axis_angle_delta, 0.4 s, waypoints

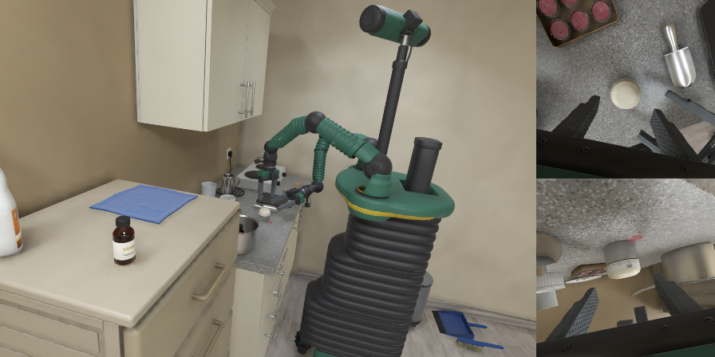R 491 -104 85, 73 58 -34, -62 78 -1, 82. L 543 -63 140, 0 0 -100, -57 -82 0, 76. Base. Camera 224 1412 723, 20 -93 -31, -97 -24 10

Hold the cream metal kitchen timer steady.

right position: 0.0 0.3 -0.3; rotation: 0.03 0.21 -0.98 0.8
left position: -0.1 0.0 -0.4; rotation: -0.62 -0.79 0.00 0.4
base: 0.0 0.0 0.0
